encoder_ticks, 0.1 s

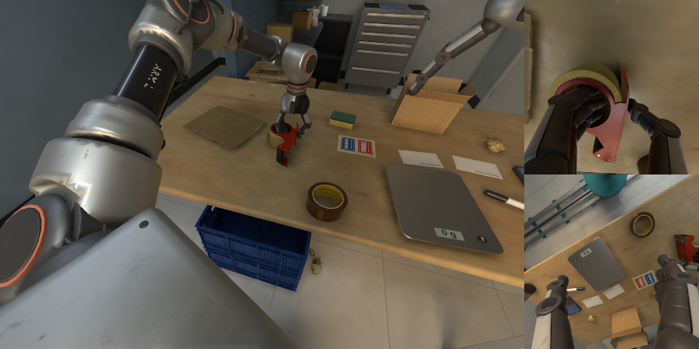R joints 130 2 -114 54 -46 98 136, 558 16 347, 0 0 -100, 0 100 0, 126, tips 0 -75 145, 23 74 147, 0 74 147, -23 74 147. L joints -61 146 26 64 -44 65 -61, 662 390 57, 0 0 -100, 40 -92 0, 28, tips 0 29 145, 23 -21 148, 0 -17 147, -23 -21 148. Torso joints 663. Base. Camera 111 52 495, 53 46 -71, 65 -76 0
3527,2073,749,2661,1528,3165,3597,126,0,-75,145,23,74,147,0,74,147,-23,74,147,1357,3707,2339,2782,1549,2785,1350,28,0,29,145,23,-21,148,0,-17,147,-23,-21,148,663,0,0,2048

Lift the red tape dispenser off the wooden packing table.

3526,2072,749,2660,1528,3166,3597,126,0,-75,145,23,74,147,0,74,147,-23,74,147,1358,3704,2338,2782,1548,2784,1348,11,0,26,145,23,-14,147,0,-11,147,-23,-13,147,663,0,0,2048
